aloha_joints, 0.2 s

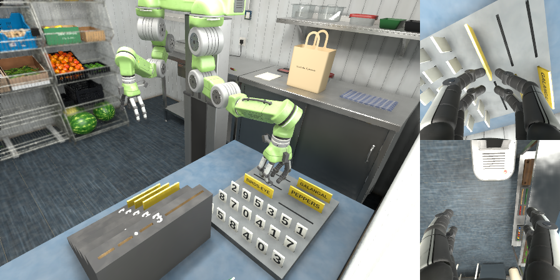R joints -32 -58 96 80 105 165 47, 314 -48 162, 0 0 -100, 0 100 0, 126, tips 18 -74 147, 18 74 147, -18 74 147, -18 -74 147. L joints 80 -6 80 30 49 -132 -54, 163 646 107, 0 -1 -100, -92 39 0, 15, tips 18 16 146, 18 -16 147, -18 -16 147, -18 16 146. Torso joints 763. Base. Camera 819 969 678, -61 -60 -52, -72 70 4
[1.391, -0.111, 1.397, 0.531, 0.849, -2.307, -0.942, 0.12, 0.018, 0.016, 0.146, 0.018, -0.016, 0.147, -0.018, -0.016, 0.147, -0.018, 0.016, 0.146, -0.566, -1.010, 1.679, 1.399, 1.831, 2.879, 0.825, 1.00, 0.018, -0.074, 0.147, 0.018, 0.074, 0.147, -0.018, 0.074, 0.147, -0.018, -0.074, 0.147, 0.763, 0.000, 0.000, 0.000]

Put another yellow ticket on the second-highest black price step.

[1.498, 0.011, 1.297, 0.481, 0.809, -2.244, -0.928, 0.12, 0.018, 0.015, 0.146, 0.018, -0.015, 0.147, -0.018, -0.016, 0.147, -0.018, 0.017, 0.147, -0.566, -1.011, 1.680, 1.399, 1.830, 2.878, 0.825, 1.00, 0.018, -0.074, 0.147, 0.018, 0.074, 0.147, -0.018, 0.074, 0.147, -0.018, -0.074, 0.147, 0.763, 0.000, 0.000, 0.000]
